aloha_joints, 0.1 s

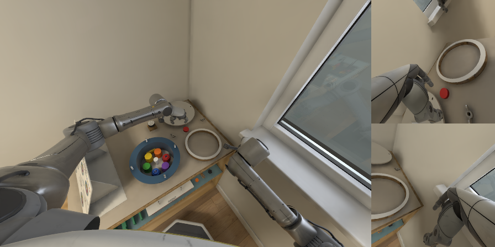R joints 10 26 -39 126 -8 -101 65, 501 -206 1013, 0 0 -100, 93 -37 0, 42, tips 12 11 134, 16 91 135, 7 47 80, -11 44 71. L joints 46 37 -56 83 66 -47 -32, 710 136 958, 19 7 -98, -31 95 1, 42, tips 12 -11 134, 16 -91 135, 6 -47 80, -11 -43 71. Torso joints 932. Base. Camera 133 12 1628, 65 9 -76, 14 -99 0
[0.799, 0.644, -0.982, 1.445, 1.159, -0.812, -0.554, 0.40, 0.012, -0.011, 0.134, 0.016, -0.091, 0.135, 0.006, -0.047, 0.080, -0.011, -0.043, 0.071, 0.170, 0.452, -0.688, 2.198, -0.142, -1.755, 1.133, 0.40, 0.012, 0.011, 0.134, 0.016, 0.091, 0.135, 0.007, 0.047, 0.080, -0.011, 0.044, 0.071, 0.932, 0.000, 0.000, 0.000]

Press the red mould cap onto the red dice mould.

[0.778, 0.517, -1.007, 1.298, 0.983, -0.711, -0.481, 0.40, 0.012, -0.012, 0.134, 0.016, -0.091, 0.135, 0.006, -0.047, 0.080, -0.011, -0.043, 0.071, 0.169, 0.452, -0.687, 2.199, -0.141, -1.755, 1.133, 0.40, 0.012, 0.011, 0.134, 0.017, 0.091, 0.135, 0.007, 0.047, 0.081, -0.011, 0.044, 0.070, 0.932, 0.000, 0.000, 0.000]
